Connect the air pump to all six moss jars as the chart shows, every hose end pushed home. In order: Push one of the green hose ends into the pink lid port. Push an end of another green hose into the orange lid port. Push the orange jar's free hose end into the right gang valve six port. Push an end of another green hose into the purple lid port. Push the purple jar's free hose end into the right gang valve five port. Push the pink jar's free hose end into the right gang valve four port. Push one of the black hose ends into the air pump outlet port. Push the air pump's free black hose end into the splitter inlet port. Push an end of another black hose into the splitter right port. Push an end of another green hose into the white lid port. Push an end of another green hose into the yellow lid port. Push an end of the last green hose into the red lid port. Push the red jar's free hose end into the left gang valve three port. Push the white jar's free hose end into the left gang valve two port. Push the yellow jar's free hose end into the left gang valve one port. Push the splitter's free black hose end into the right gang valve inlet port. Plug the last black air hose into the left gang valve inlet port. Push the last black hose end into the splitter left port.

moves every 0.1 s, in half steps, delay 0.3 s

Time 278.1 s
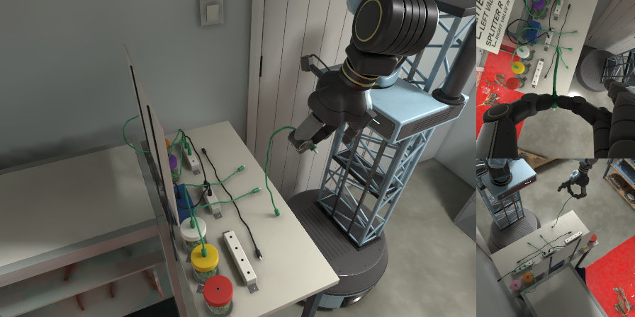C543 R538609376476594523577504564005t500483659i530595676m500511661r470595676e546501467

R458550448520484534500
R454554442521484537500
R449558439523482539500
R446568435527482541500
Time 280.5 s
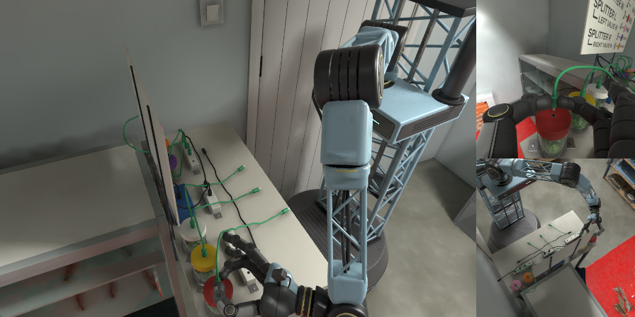C543 R491677338405509528529500596005t500483659i530594676m500511661r470595676e553576385

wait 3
R500506500499500497500
R500512500499500496500
R500514500499500496500
R500512500
R499508502
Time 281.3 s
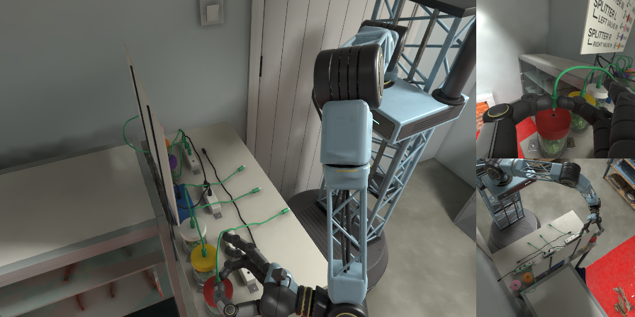C543 R492677338405509528529500596005t500483659i530594676m500511661r470595676e552576385

R499508502
R500508500
R500510500
hold
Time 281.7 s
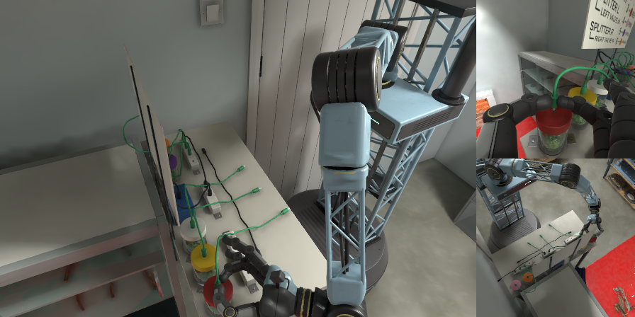C543 R492680338405511528529500596005t500483659i530594676m500511661r470595676e552578385

hold
hold
hold
hold
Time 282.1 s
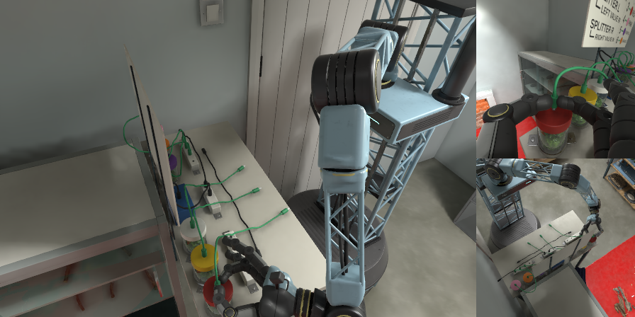C543 R491681338405511528529500596005t500483659i530594676m500511661r470595676e552579385

hold
R502506501
R502510501
R502514501
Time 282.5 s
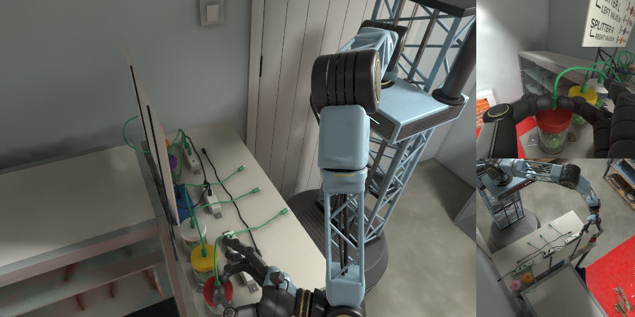C543 R491681338405511528529500596005t500483659i530594676m500511661r470595676e552579385

R502518501
R502520501
R502522501
R502516501
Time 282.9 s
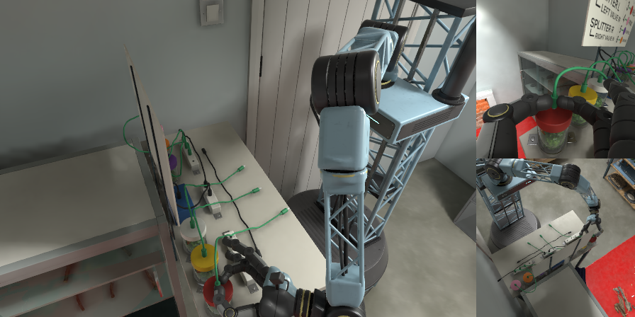C543 R491682338405511528529500596005t500483659i530594676m500511661r470595676e552579385

R502518501
hold
hold
hold
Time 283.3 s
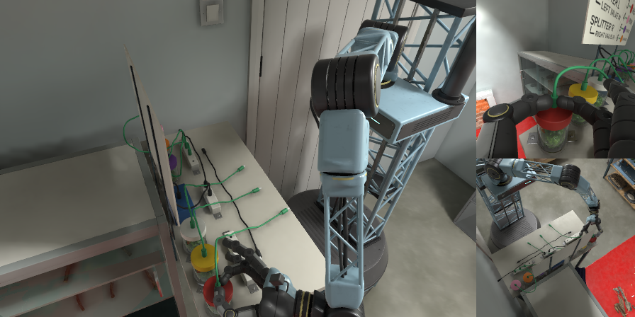C543 R491683338405511528529500596004t500483659i530594676m500511661r470595676e552581385

R503508499t500510494m500485491
R504500499t500501500m500499500
R504498499t500499500m500501500
R508494501
R522482503499494491500t500499500m500501500
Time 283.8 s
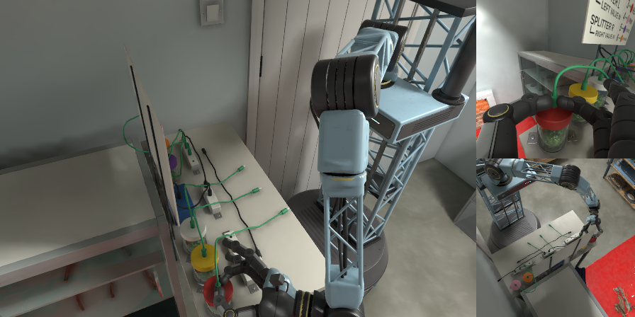C543 R491683338405511529529500596004t500483659i530594676m500511661r470595676e552581385

R537470510497488482500t500498500i500502499m500502500r500502499
R543464523497482472500t500495499i500510495m500506499r500510495
R539472536499478464500t500493499i500516492m500509499r500519489
R528482547502474456500t500493499i500521488m500509499r500520488
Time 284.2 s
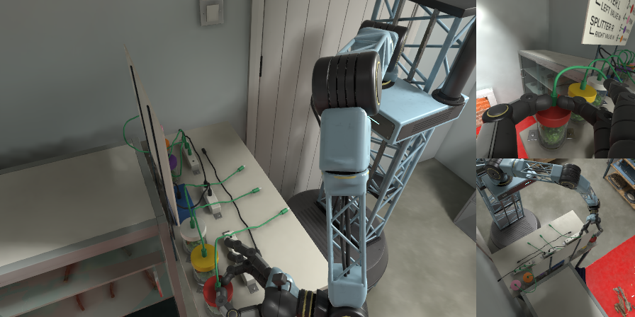C543 R494682338405513527527499596006t500482659i530594676m500512661r470595676e552577385

R521488558503470453500t500497500i500515490m500506500r500517489
R515492562504470451500t500499500i500513491r500512492
R515494562508472450500i500509493r500507494
R514496559513472449500i500506495r500503497
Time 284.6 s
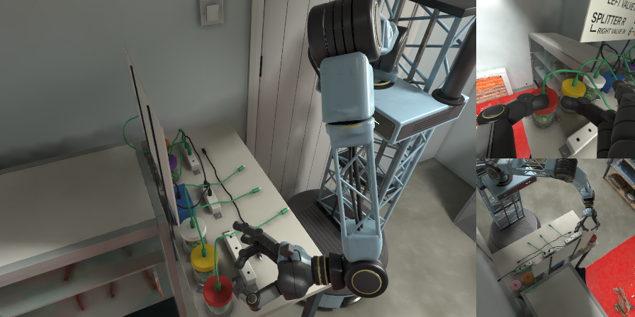C543 R502677344407535511511496599020t500476658i530610668m500520660r470611667e547555397

R516496560515472450500r500503497
R516498565517472451500i500504497r500503497
R520502566518474451500
R526510572519474449500i500503497r500503497
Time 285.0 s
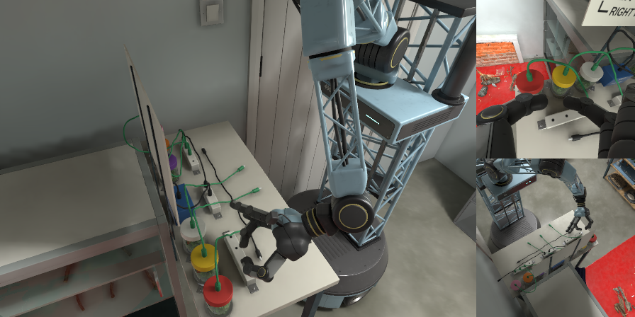C543 R506676355423564496487491599024t500475658i530622659m500523660r470620661e539534418

R535518577519476449500r500503497e464472595
R547526587519478449500r500503497e452490592
R555534594522480448500e442510586
R559542600523480449500r500506494e432530585
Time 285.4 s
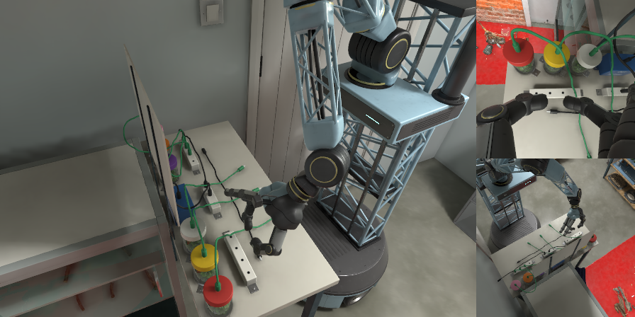C543 R511677369449586493465487593024t500475658i530625657m500523660r470619662e533522439

R561546601523482449500
R561552594524482453500
R556554584522484459500
R547558568520488467500
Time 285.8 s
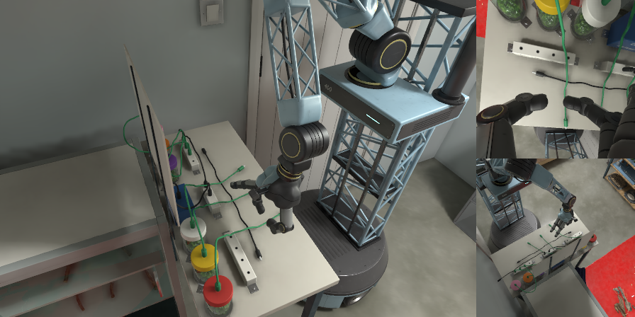C543 R523683388481598501447489584024t500475658i530625657m500523660r470618663e523523456

R535556554515490473500
R525550538513492481500
R519540525509494486500
R510524514
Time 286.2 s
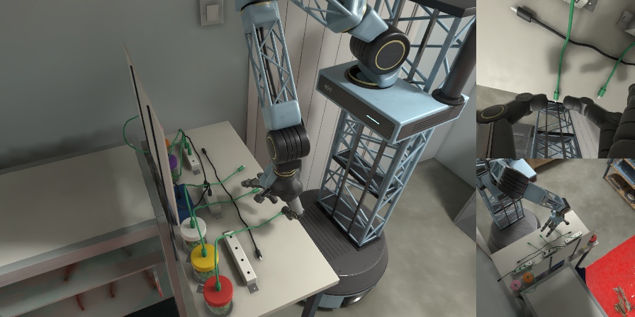C543 R535694406507599515435493576024t500475658i530625657m500523660r470619662e509536466

hold
hold
hold
R498510499496498505500
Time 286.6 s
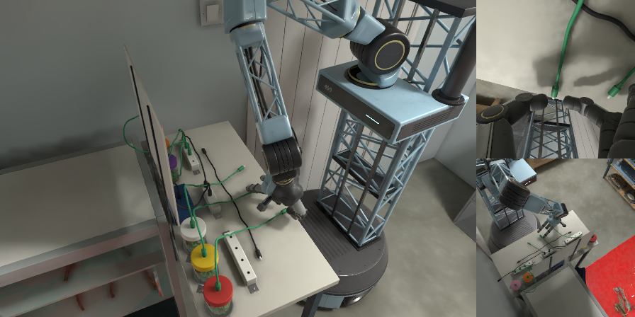C543 R539702412516596521431495573024t500475658i530625657m500523660r470619662e503546466

R498520499493496508500
R503522499493496508500
R503518499496496507500
R500512500
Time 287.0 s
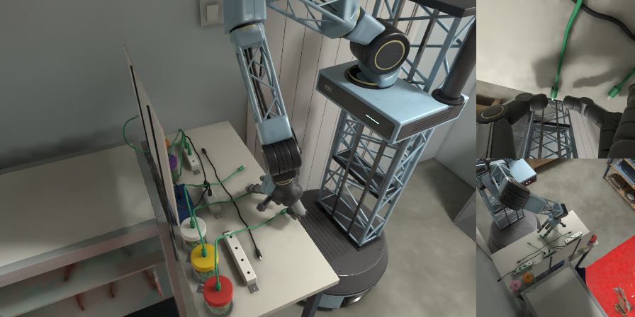C543 R539703412515597521431495572024t500475658i530625657m500523660r470619662e503546466

R500508500
R497504501
hold
hold
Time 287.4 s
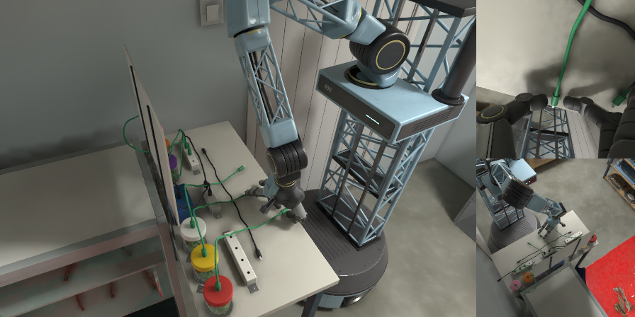C543 R539707411510598518429495571024t500475658i530625657m500523660r470619662e504546462

hold
Rt500504500m500496500
Rt500505500m500495500
Rt500505500m500495500
Rt500504500m500495500
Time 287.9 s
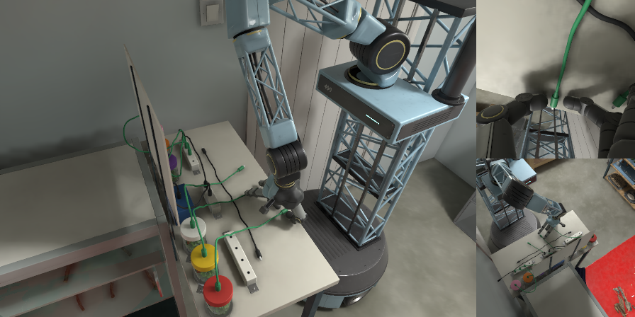C543 R539707411510598518430494571024t500475658i530625657m500523660r470619662e504546462

Rt500503500m500495500
Rt500503500m500495500
Rt500504500m500495500
Rt500504500m500495500
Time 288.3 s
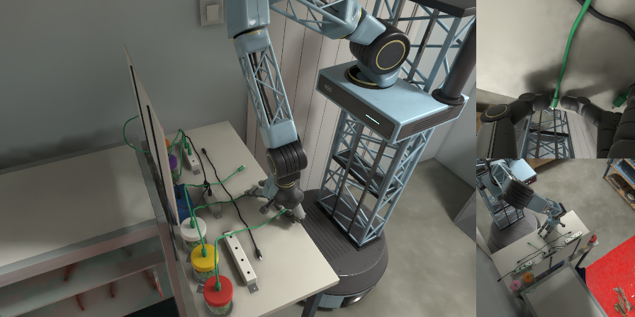C543 R539707411510598518430494571014t500480658i530625657m500517660r470619662e504546462

Rt500502498i500499501m500495497r500505495
Rt500508494i500494505m500486491r500502498
Rt500514490i500493506m500477484r500499501
Rt500516489i500492506m500476483r500495504
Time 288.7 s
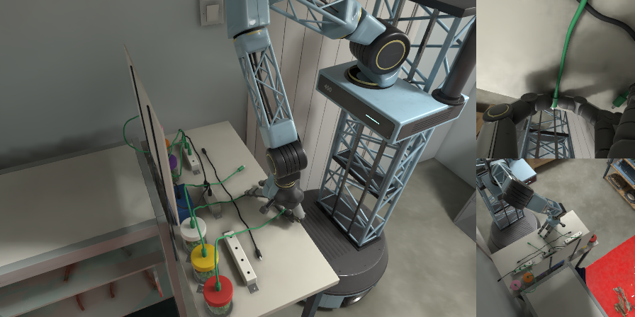C543 R539707411510598518430494571007t500483659i530625657m500513661r470619662e504546462

Rt500517489i500492506m500474482r500494504
Ri500492506r500494504
Ri500492505m500474483r500494504
Ri500492505r500492505
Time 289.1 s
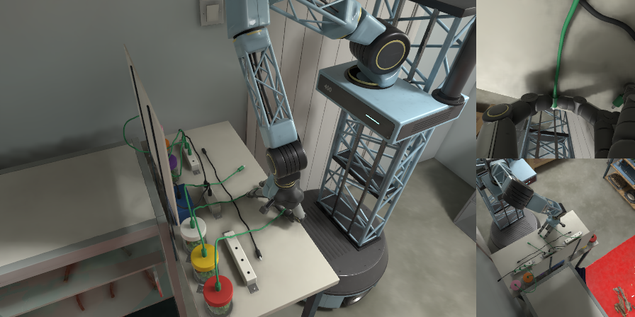C543 R539707411510598518430494571006t500483658i530618662m500512660r470616664e504546462

Ri500492505
R498488493497502501500i500492505m500474482r500495503
R493466483494510506500i500492505r500496502
R484448465492520512500i500492505
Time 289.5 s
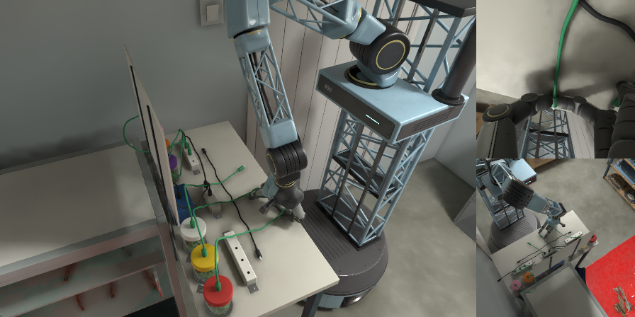C543 R539707411510598518430494571005t500483658i530611668m500512660r470608670e504546462

R474442447489528520500i500492504r500497501
R465448429487536525500r500497501
R460460417487542532500r500497501
R460470413489544534500i500497501r500496502
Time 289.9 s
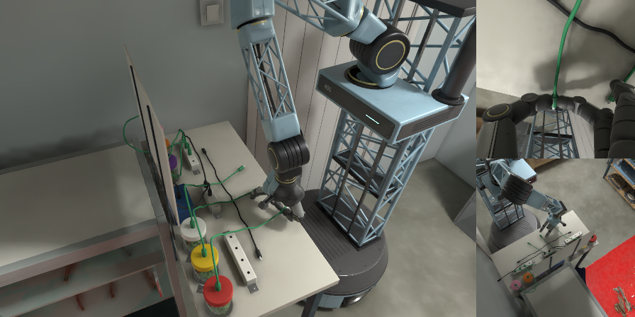C543 R537701408506599514435493576005t500483658i530602673m500512660r470601674e508539462

R458476412492542537500
R458480416493542540500
R461482422494540542500
R467484436496538545500
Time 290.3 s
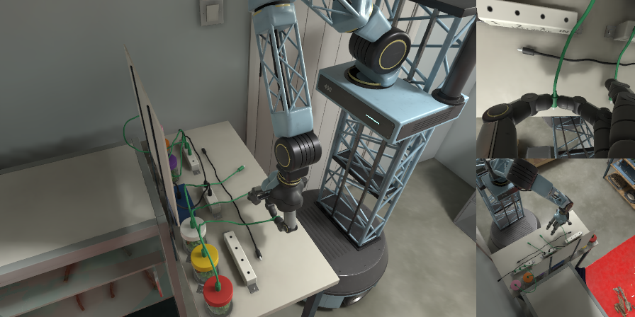C543 R529692392489599507461490592005t500483658i530596676m500512660r470598675e520529452

R472486453497532547500
R477488469498528550500
R479492480499526554500
R482494490500524557500
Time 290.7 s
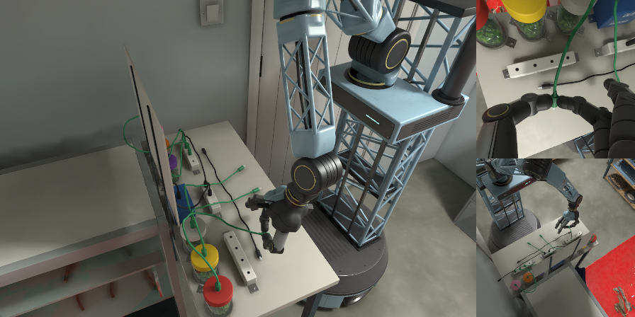C543 R520689376464593510493487599005t500483658i530595676m500512660r470596676e532528433

R483496494502522558500
R484498497506522557500
R484500499509524556500
R482502498511524554500
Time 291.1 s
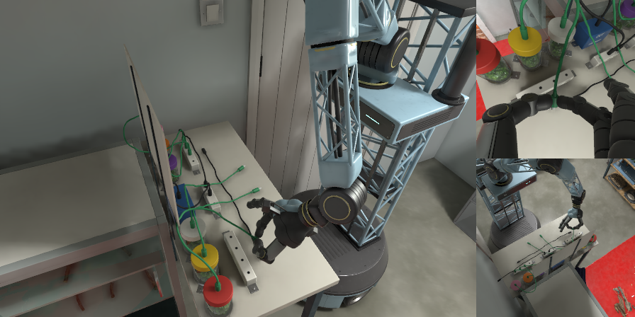C543 R515686372437576519517490598005t500483658i530595676m500512660r470596676e544534414

R478504501514524553500
R477514507515522549500
R473524510516520541500
R472532516513516532500
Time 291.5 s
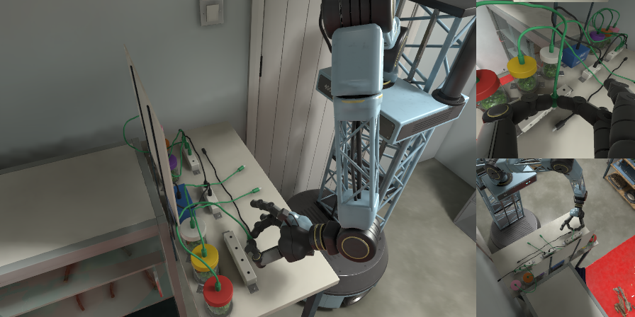C543 R511685371418547534536496593005t500483658i530595676m500512660r470596676e554548396

R470536520509510524500
R478530516506506515500
R489516509504502508500
hold
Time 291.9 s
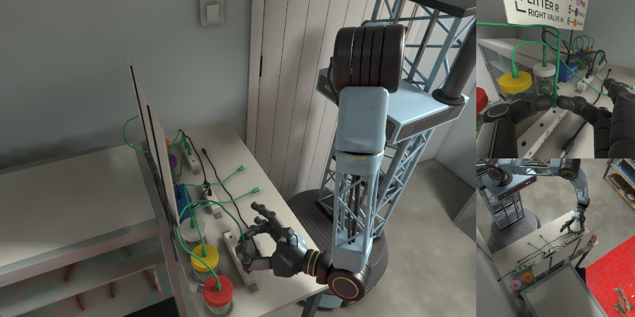C543 R505689373415519549550499587005t500483658i530595676m500512660r470596676e559569385

R501500503
hold
hold
hold
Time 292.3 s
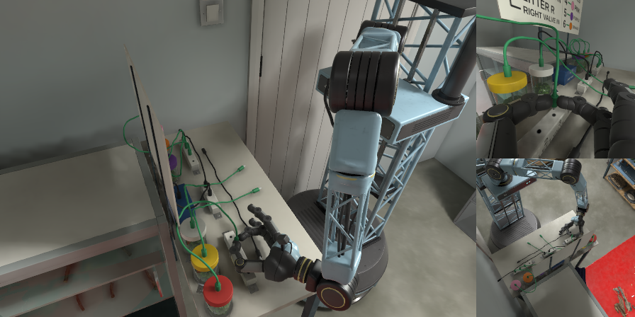C543 R502693375415512552552501585005t500483658i530595676m500512660r470596676e559577382

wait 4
R498508499499500496500
R498514499499500491500
R500514500
R500510500
R500510500
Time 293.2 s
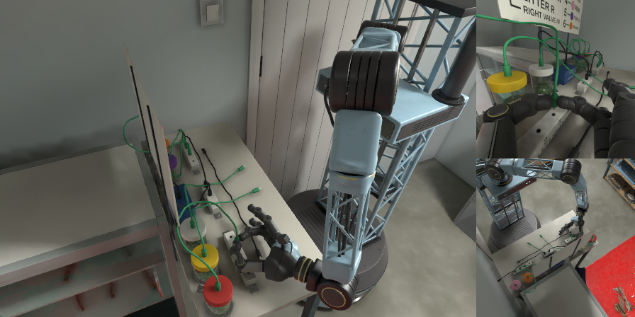C543 R503693375415513552552500585005t500483658i530595676m500512660r470596676e558577382

R500510500
R499510502
R502508501
R500508500
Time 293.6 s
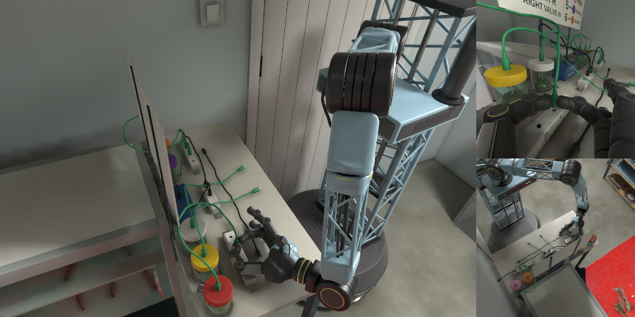C543 R502696375416515552552499585005t500483658i530595676m500512660r470596676e557578383

hold
hold
hold
R502506501
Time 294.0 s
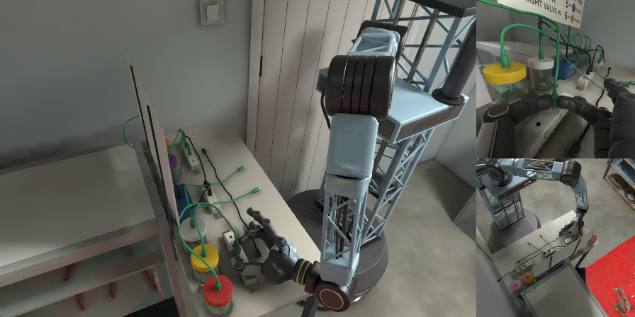C543 R502697375416515552552499585005t500483658i530595676m500512660r470596676e557579382

R502510501
R502514501
R502518501
R502520501
R503520499
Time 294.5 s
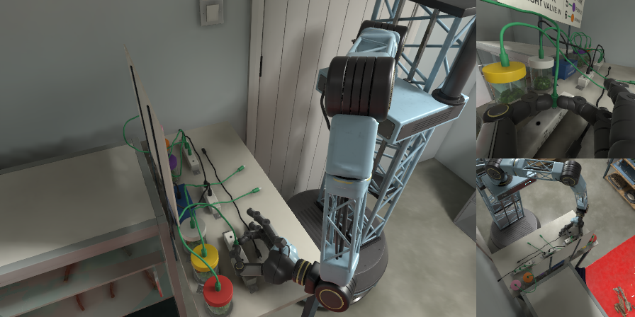C543 R502698375416515552552499585005t500483658i530595676m500512660r470596676e557580382

R503518499
R502516501
Rt500518489m500473481r500499500
hold
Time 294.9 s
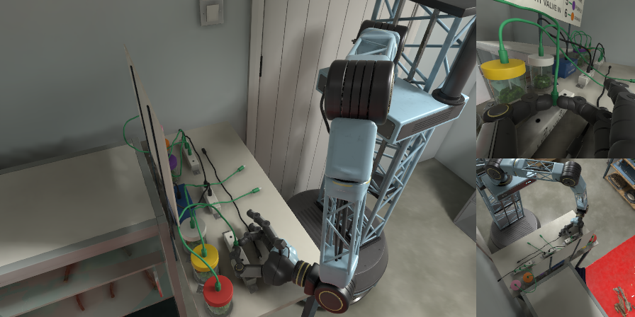C543 R502700375416515552552500585005t500483658i530595676m500512660r470596676e557581382

hold
R500508500t500516490i500503499m500475483r500502499
R500502500t500508494i500514493m500487491r500510495
R499498502t500498499i500521488m500502498r500523486
